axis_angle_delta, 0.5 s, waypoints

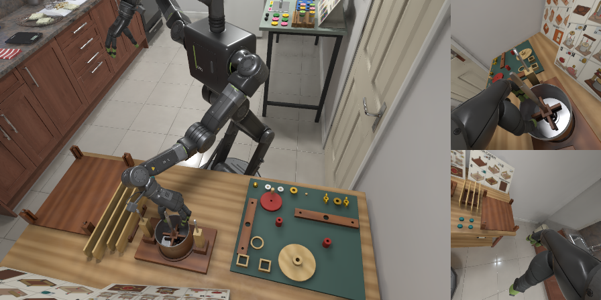R 273 -319 436, 0 0 -100, 100 0 0, 96, tips 15 -12 123, 21 106 124, 4 106 125, -13 107 122, -28 104 102. L 539 360 141, 11 11 -99, 68 -73 -1, 48, tips 15 -15 125, 23 -79 126, 7 -79 125, -10 -40 66, -21 -39 60. Base. Camera 696 861 1042, -42 -52 -74, -74 67 -4

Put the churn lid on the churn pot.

right position: 0.0 0.0 0.0; rotation: -0.93 -0.36 -0.02 0.1
left position: -0.4 0.5 14.3; rotation: 0.10 -0.06 -0.99 1.5; thumb: 0.0 0.0 0.0; index: 0.0 0.0 0.0; middle: -0.1 0.0 0.1; ring: 0.0 0.0 -0.1; little: 0.0 0.0 0.0
base: 0.0 0.0 0.0
